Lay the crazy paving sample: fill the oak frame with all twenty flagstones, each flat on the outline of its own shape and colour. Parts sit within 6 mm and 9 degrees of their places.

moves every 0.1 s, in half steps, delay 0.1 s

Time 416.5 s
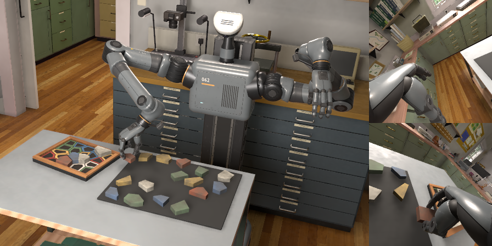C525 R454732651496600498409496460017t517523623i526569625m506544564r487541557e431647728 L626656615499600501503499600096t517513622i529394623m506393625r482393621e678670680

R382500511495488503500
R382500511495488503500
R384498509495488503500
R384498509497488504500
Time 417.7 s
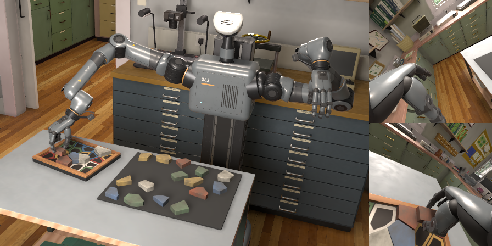C525 R381733656492599488422486439018t517523623i526569625m506545563r486543556e434647750 L626656615499600501503499600096t517513622i529394623m506393625r482393621e678670680

R484508501
R496510501
hold
R502502500
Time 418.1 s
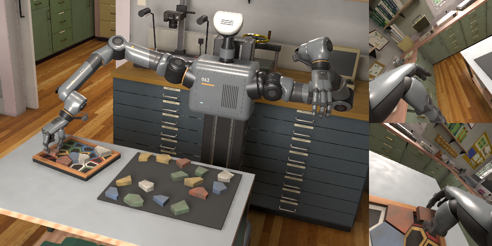C525 R377735657492599487423485438018t517523623i526569625m506545563r486543556e433648748 L626656615499600501503499600096t517513622i529394623m506393625r482393621e678670680

hold
hold
R498502500502500498500
R498504500
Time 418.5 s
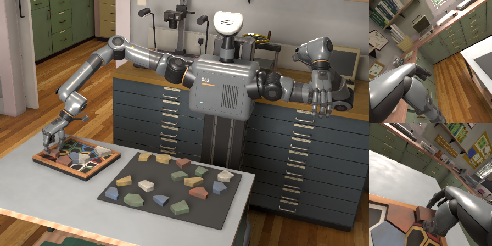C525 R377735657491599487423485438018t517523623i526569625m506545563r486543556e433648748 L626656615499600501503499600096t517513622i529394623m506393625r482393621e678670680

R500506500
R500508500
R500508500
R502508500
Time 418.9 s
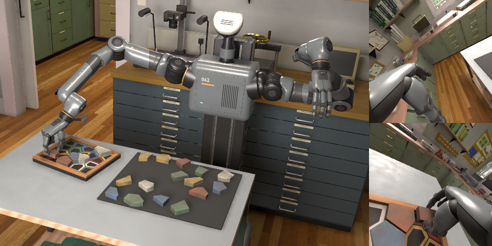C525 R376736657492599488423487438018t517523623i526569625m506545563r486543556e433648747 L626656615499600501503499600096t517513622i529394623m506393625r482393621e678670680

R502508500
R502510500
R502510500
R502508498
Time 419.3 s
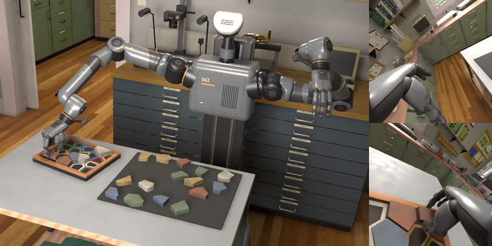C525 R377739657492599488423487438018t517523623i526569625m506545563r486543556e432649746 L626656615499600501503499600096t517513622i529394623m506393625r482393621e678670680

R501508496
R499508496
R499506496
hold
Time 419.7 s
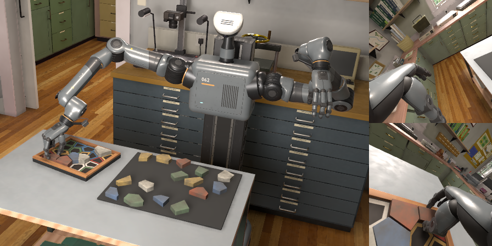C525 R377740656492599488423487438018t517523623i526569625m506545563r486543556e432650745 L626656615499600501503499600096t517513622i529394623m506393625r482393621e678670680

R500500500
hold
hold
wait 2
R502500500
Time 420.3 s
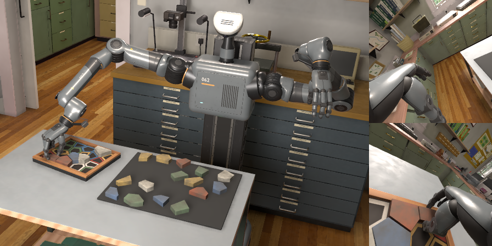C525 R377741656492599488423486438018t517523623i526569625m506545563r486543556e432650745 L626656615499600501503499600096t517513622i529394623m506393625r482393621e678670680

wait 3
Rt501503500i500496499
Rt499500500i500499500
Rt500499500i500501500
R500498500t500499500i500502500
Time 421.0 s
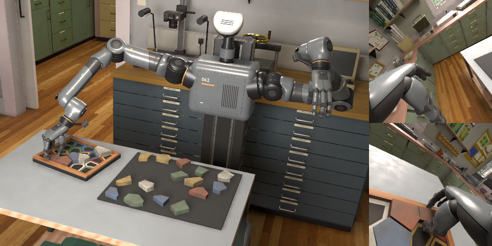C525 R377741656492599488423487438018t517522623i526569625m506545563r486543556e432650745 L626656615499600501503499600096t517513622i529394623m506393625r482393621e678670680

R500494500t500498500i500502500
R500486500t500497500i500503500
R500478500t501492500i501508500m500499504r500498504
R500472500t500487500i501513500m500500506r500497506
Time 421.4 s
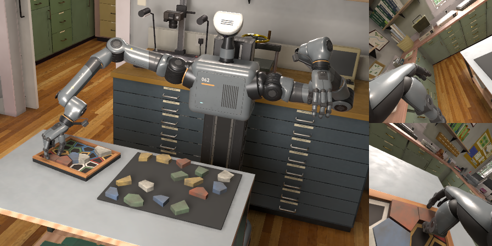C525 R377740656492599488423487438021t516521623i526572625m506545563r486543556e432650745 L626656615499600501503499600096t517513622i529394623m506393625r482393621e678670680

R506470501500498500500t500483500i501516500m500500506r500498507
R516474499500496500500t500487500i501512500m500500506r500499506
R538482495500490498500m500500505r500500504
R562490493502484498500m500499504r500500503
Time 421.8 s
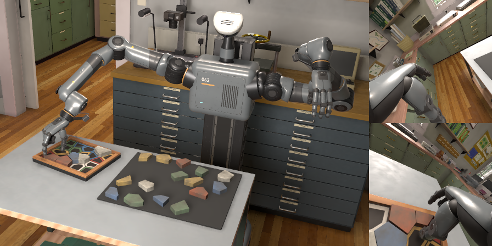C525 R378734656492599488424486437046t516504624i527589625m506544570r487540564e433648748 L626656615499600501503499600096t517513622i529394623m506393625r482393621e678670680

R587498492502478498500
R606500489502474498500
R618500489502470498500m500500501
R622502488502468498500
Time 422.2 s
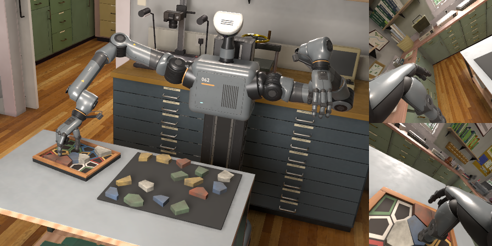C525 R393733654495599488432488427050t517501623i528591625m506543574r487540566e435645753 L626656615499600501503499600096t517513622i529394623m506393625r482393621e678670680

R622500488502468498500
R622502488502470498500
R622502488502470498500
R624502489504468499500
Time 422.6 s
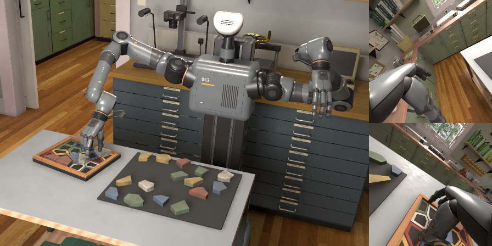C525 R423733651497599489454489412050t517501623i528591625m506544575r487540567e437644755 L626656615499600501503499600096t517513622i529394623m506393625r482393621e678670680

R625500487504468499500
R621500486502470498500
R625500487502468498500
R622500488502468500500
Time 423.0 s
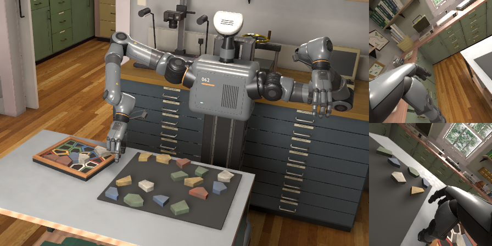C525 R447733649500600491473491404050t517501623i528591625m506544575r487540567e435645752 L626656615499600501503499600096t517513622i529394623m506393625r482393621e678670680

R620500488502470500500e486510444
R622500488502470498500
R623498486502468500500
R624500489504468501500
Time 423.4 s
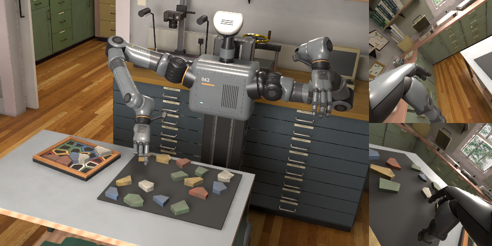C525 R477733646502600493499493400050t517501623i528591625m506544575r487540567e432647740 L626656615499600501503499600096t517513622i529394623m506393625r482393621e678670680

R622500488502468500500
R622500488502470500500e507520396
R625500487502470500500e517516387
R625500487502468500500e530520385
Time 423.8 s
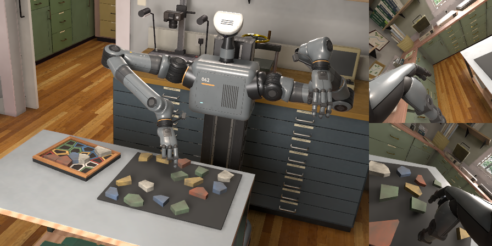C525 R500733643502600495520495402050t517501623i528591625m506544575r487540567e431652719 L626656615499600501503499600096t517513622i529394623m506393625r482393621e678670680

R622500488502468500500e541522390
R622498488502470500500e553520392
R620498488500470500500e562516398
R616500489500470500500
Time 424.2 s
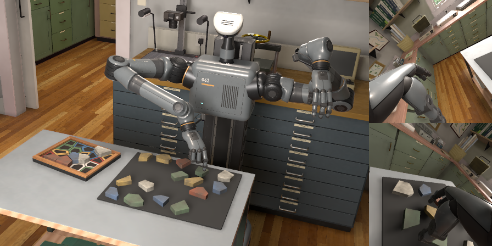C525 R527733641501600498542497410050t517501623i528591625m506544575r487540567e440656694 L626656615499600501503499600096t517513622i529394623m506393625r482393621e678670680

R601502492500474500500
R583504493500480500500
R558510495500486500500
R535516498500490500500
